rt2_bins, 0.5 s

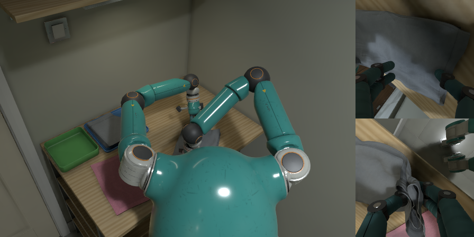R 279 53 859, 20 -4 -98, -97 16 -21, 0, tips 0 -10 145, 12 4 147, -12 5 147. L 489 10 848, -42 -18 -89, 90 -19 -38, 70, tips 0 44 146, 12 -43 146, -12 -43 147. Base. Camera -494 146 1820, 74 -3 -67, 0 -100 4

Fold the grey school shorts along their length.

0 128 128 128 128 128 128 254 128 128 128 128 128 128 128 128 128 136 124 131 134 119 128 170 128 116 128 128 141 128 128 141 128 128 128 128
